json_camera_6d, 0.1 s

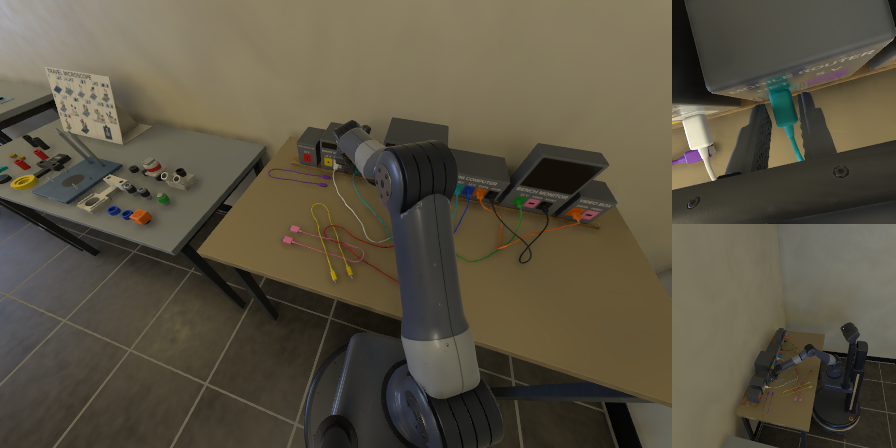R 71 -203 830, 16 16 97, 95 24 -20, 25. Base. Camera 592, 0 -61 -79
{"arm": {"position": [0.071, -0.203, 0.830], "rotation": [0.264, -0.958, 0.111, 0.951, 0.239, -0.198], "gripper": 0.025}, "base": [0.000, 0.000, 0.000]}

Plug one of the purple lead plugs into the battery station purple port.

{"arm": {"position": [0.072, -0.203, 0.828], "rotation": [0.266, -0.957, 0.113, 0.950, 0.240, -0.198], "gripper": 0.031}, "base": [0.000, 0.000, 0.000]}
